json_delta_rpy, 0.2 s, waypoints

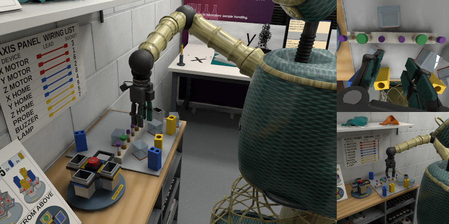R 577 65 137, 0 1 -100, -29 -96 -1, 48. Camera 276 907 653, 20 -86 -48, -97 -24 3

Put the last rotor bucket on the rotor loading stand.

{"arm": {"position": {"x": -1.6, "y": -56.1, "z": -5.2}, "rotation": {"roll": -0.3, "pitch": 0.4, "yaw": -3.0}}}
